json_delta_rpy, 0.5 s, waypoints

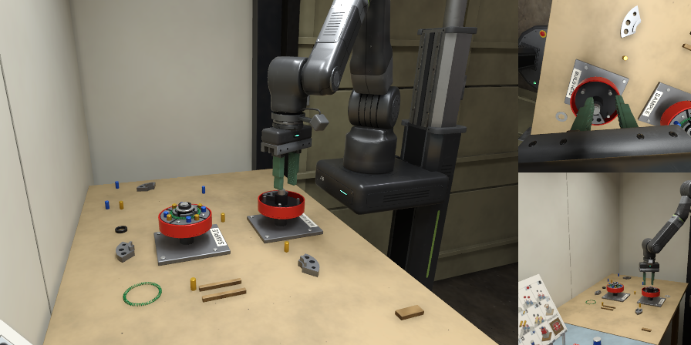R 398 183 129, 1 0 -100, 90 44 0, 34. Base. Camera 691 882 395, -30 -90 -31, -95 31 1

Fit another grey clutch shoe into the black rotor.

{"arm": {"position": {"x": 8.6, "y": 106.8, "z": -43.8}, "rotation": {"roll": 0.2, "pitch": 0.4, "yaw": 43.7}}, "base": {"forward": 0.1, "left": -0.1, "turn_left": 0.0}}
